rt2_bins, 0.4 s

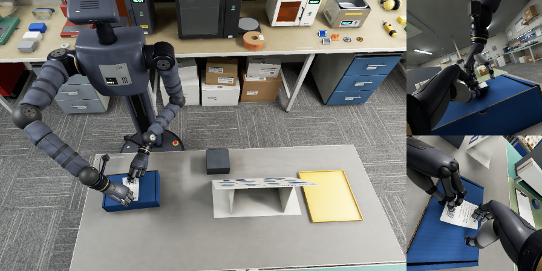R 583 -16 98, -5 -16 -99, 31 94 -17, 50, tips 15 12 124, 21 77 124, 4 78 124, -13 82 121, -28 84 109. L 513 20 101, 65 -39 -65, -70 0 -71, 0, tips 15 -39 125, 23 -49 125, 6 -51 123, -10 -43 56, -22 -42 51. Base. Camera 1018 316 1186, -55 6 -83, 10 99 0

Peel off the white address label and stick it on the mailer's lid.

0 128 128 131 128 128 128 95 128 128 128 128 131 129 129 131 129 128 128 128 128 128 128 128 128 128 128 128 128 255 128 128 128 129 127 129 128 128 128 128 128 128 128 128 128 128 128 128
